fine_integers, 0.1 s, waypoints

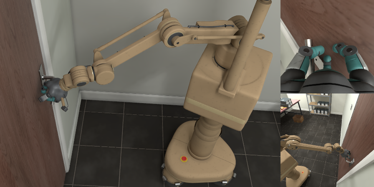R 707 604 1061, 67 30 -67, 61 27 74, 27, tips 0 -19 117, 23 13 120, -22 13 119. Camera -25 1344 2272, 23 -61 -76, -90 -43 7
70746,60383,106093,13781,21230,9428,2671,0,-1946,11686,2284,1319,11972,-2202,1271,11949

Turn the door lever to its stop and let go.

71261,59919,105542,13626,21283,9517,3514,0,-3297,12237,2240,1324,11956,-2186,1251,11979
